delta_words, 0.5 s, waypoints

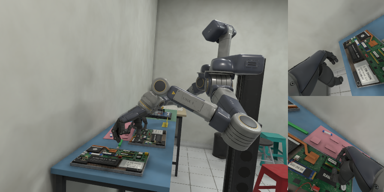R -11 376 1278, -2 100 -9, -99 -1 14, 14, tips 17 26 107, 18 66 108, 7 44 64, -10 42 58, -22 41 53. L -47 251 728, 0 100 0, 100 0 2, 52, tips 15 -13 124, 24 -80 125, 7 -80 125, -10 -40 66, -22 -39 60. Base. Camera 404, 1 11 99, 100 -7 0

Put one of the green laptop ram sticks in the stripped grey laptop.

R down 10 tipaway 0 close 14t500503498i501495498m500500500r500500500l500500500 L away 1 tipaway 0 open 1t500501500r500500500l500499500 B500499500
